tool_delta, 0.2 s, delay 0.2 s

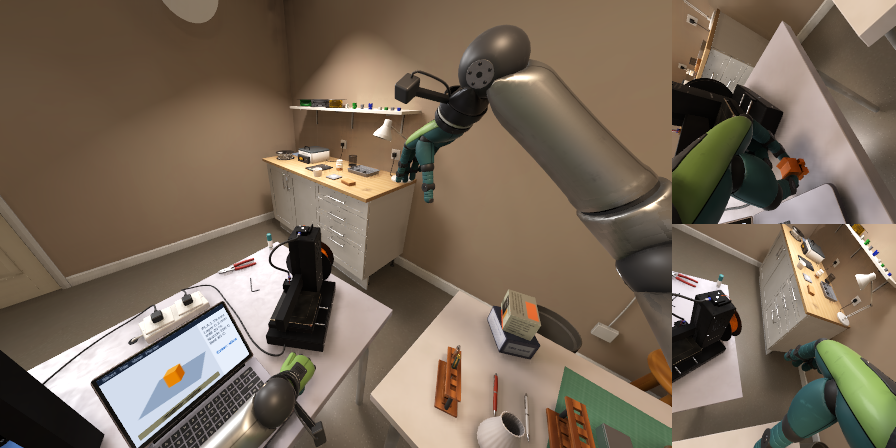R 160 158 441, 0 100 0, -18 0 98, 96, tips 15 -12 123, 21 106 124, 4 106 125, -13 107 122, -28 104 102. L -107 681 319, -30 94 18, -52 0 -86, 6, tips 15 -32 124, 15 -62 125, 6 -44 69, -10 -40 61, -21 -39 55. Camera 738, 0 49 87, 100 0 0

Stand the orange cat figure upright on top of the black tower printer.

R500500500 L466497413500500500494t501489497i501511497m500500496r500500497l500499497
